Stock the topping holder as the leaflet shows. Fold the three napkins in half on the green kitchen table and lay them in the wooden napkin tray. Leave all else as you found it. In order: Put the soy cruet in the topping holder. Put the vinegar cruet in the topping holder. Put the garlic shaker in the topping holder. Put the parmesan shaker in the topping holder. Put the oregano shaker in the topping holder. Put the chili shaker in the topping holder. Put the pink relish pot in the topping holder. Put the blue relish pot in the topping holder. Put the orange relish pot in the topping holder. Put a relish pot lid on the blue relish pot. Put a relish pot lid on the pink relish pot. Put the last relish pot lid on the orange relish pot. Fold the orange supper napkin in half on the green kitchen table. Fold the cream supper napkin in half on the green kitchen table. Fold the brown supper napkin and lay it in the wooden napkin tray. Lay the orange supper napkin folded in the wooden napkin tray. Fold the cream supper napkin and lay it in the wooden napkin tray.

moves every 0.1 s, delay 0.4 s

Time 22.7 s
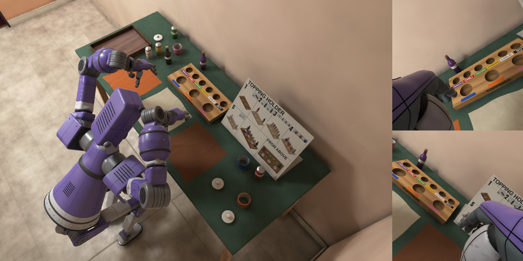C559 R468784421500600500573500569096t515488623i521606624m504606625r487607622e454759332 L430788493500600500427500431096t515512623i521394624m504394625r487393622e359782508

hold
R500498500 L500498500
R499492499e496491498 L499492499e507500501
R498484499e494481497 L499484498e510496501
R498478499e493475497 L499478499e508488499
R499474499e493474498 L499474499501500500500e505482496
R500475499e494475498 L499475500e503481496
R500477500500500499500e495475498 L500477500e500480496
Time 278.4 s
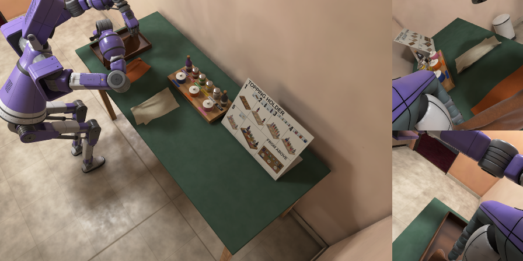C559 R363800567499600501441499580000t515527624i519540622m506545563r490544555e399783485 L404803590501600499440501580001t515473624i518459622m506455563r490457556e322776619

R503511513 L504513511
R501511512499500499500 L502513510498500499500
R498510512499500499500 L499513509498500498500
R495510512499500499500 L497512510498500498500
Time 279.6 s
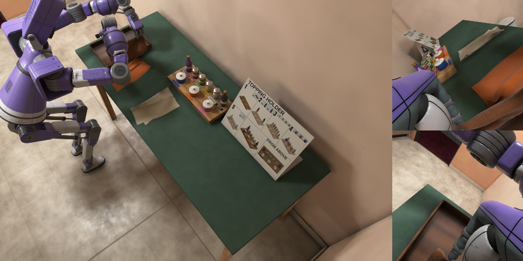C559 R363814584504600495440506580000t515527624i519540622m506545563r490544555e398787501 L406820605508599490441513580001t515473624i518459622m506455563r490457556e319787623

R488515516498500498500 L489509514496500497500e487506510
R489515515499500498500 L490510514497500497500e488507508
R489515514499500498500 L490510513497500497500e489510506
R489515514498500499500 L490510513496500497500
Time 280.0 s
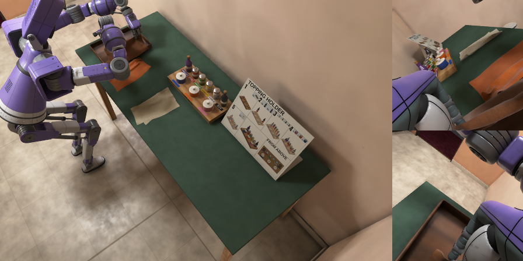C559 R358819591507599491441511580000t515527624i519540622m506545563r490544555e396787510 L401824610512598484442520579001t515473624i518459622m506455563r490457556e313792627

R490516514498500499500 L490511513496500497500
R490516514498500498500 L491512512496501497500
R490516513 L492512511496501498500
R490515512499500499500 L492511510496500498500
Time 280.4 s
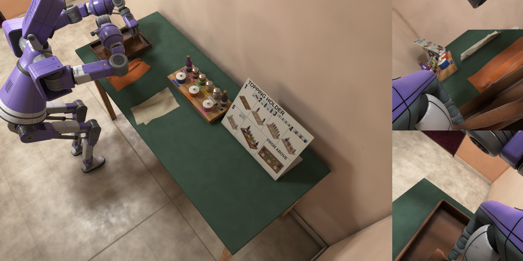C559 R353826598510599488441515579000t515527624i519540622m506545563r490544555e392789520 L397828617517596479443527577001t515473624i518459622m506455563r490457556e307796630

R491513511 L493510509497500498500
R493511510 L494508509498500498500
R494509509 L495507508
R494509508 L495506507499500499500
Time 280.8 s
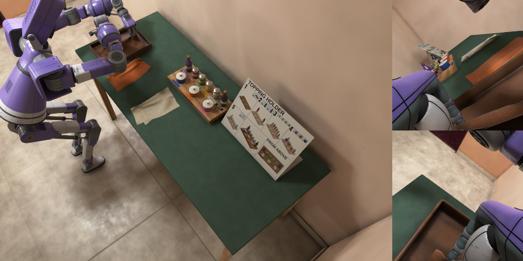C559 R349833603511598485442519579000t515527624i519540622m506545563r490544555e389791527 L393833621520594473445534576001t515473624i518459622m506455563r490457556e304800631

R494508507 L495505506
R496506506 L496504505
R498503503 L498502503499500500500
hold
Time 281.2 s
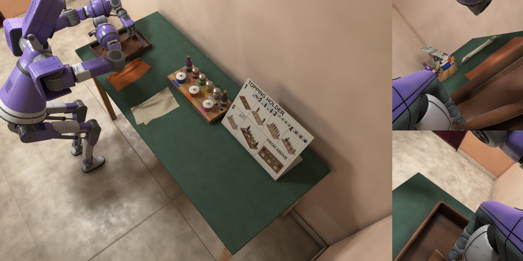C559 R346837607512598484442520579000t515527624i519540622m506545563r490544555e387793530 L391836624522593470445537575001t515473624i518459622m506455563r490457556e303802631

R500500500 L500500500500500500500
hold
hold
Rt501506499i500503501m500500503r500499503 Lt501495499i500497501m500501502r500501502
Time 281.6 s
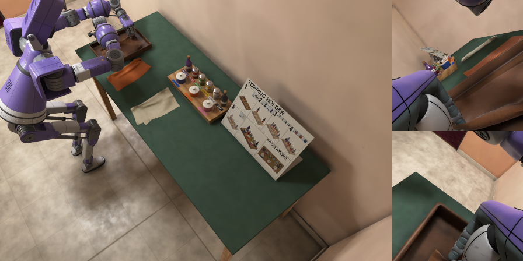C559 R344840609512598485442519579000t515527624i519540622m506545563r490544555e385794532 L389838627523592469446538574001t515473624i518459622m506455563r490457556e302803631

Rt501503500i498516503m500499506r500499505 Lt500499500i497483504m500500506r500501505
Rt500500501i496526505m500499510r500497507 Lt500502500i497475503m500501510r500503507
Ri497522502m500499508r500499506 Lt500504501i497478502m500501508r500502507
Ri498512500m500500505r500499505 Lr500501505
Rm500500502r500499504 Lm500500502r500500503
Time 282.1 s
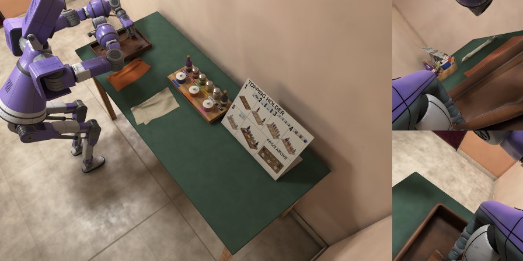C559 R344840610512598485442519579000t515529624i518542622m506545564r490543557e385794532 L389838627523592469446538575001t515472624i518456623m506456564r490458557e302803631

Rr500499502
hold
hold
hold
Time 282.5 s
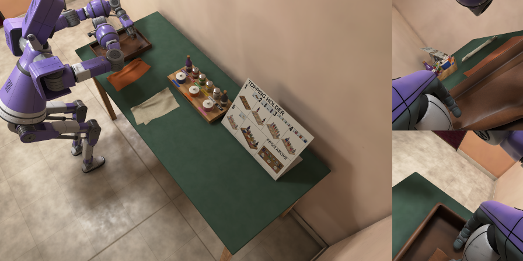C559 R344840609512598485442519579011t515528625i515564625m506544573r490541564e385794532 L389838627523592469446538575015t515475624i515433625m506457573r490460564e302803631

hold
R500497500501500501500 L496500505501500501500
R500494499503500502500e504497495 L493499510503500502500
R500493499504500503500 L492498511504499503500
R501492499503500503500 L492498510504499503500
R501492499503500503500 L492498510504500503500
R500490499503500502500 L493497510504501503500
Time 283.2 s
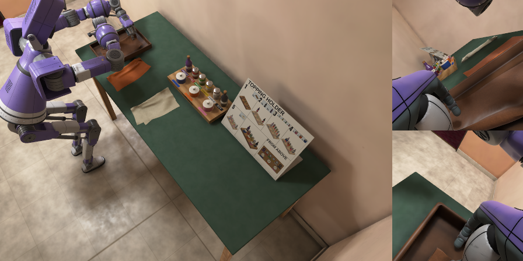C559 R344839610511598486442518579012t515528625i515565625m506544574r490540566e386794531 L388838628522593470445537575016t515475625i515432626m506456574r490460566e301802632

R500489499503500502500 L495497508504500503500
R501488499503500502500 L495496507504500503500
R501488498503500502500 L496494504504500503500
R501487496503500503500 L497490502505500504500
